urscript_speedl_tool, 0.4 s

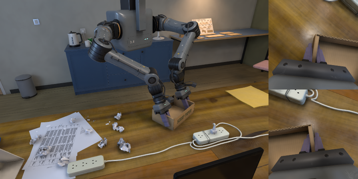R 160 593 742, 31 87 -38, -70 -7 -71, 15. L 316 597 899, 34 88 -32, -71 2 -70, 13. Base. Camera 624, -2 45 89, 100 4 0

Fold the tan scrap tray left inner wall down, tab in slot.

speedl(in_tool([-0.002, 0.008, 0.004, -0.17, 0.00, -0.10]), a=5) # right
rq_move(255) # right
speedl(in_tool([0.000, 0.000, 0.000, 0.00, 0.00, 0.00]), a=5) # left
rq_move(255) # left
set_base([0.000, 0.000, 0.000])
